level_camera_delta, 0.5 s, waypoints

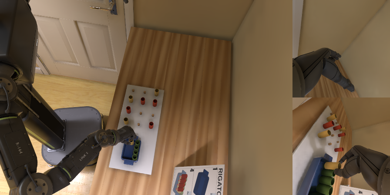R -46 1066 284, 42 87 -25, 56 -3 83, 10, tips 13 22 105, 13 52 106, 5 37 56, -8 35 50, -18 34 45. L -36 635 702, 79 34 -50, -46 -19 -87, 81, tips 13 10 103, 18 -89 104, 3 -89 105, -11 -90 102, -24 -88 86. Camera 1165, 2 91 42, 100 -2 0

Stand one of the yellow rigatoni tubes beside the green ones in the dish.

R505530503500500500490t501505499i501494498m500500500r500500501l500500499 L500500500500500500500
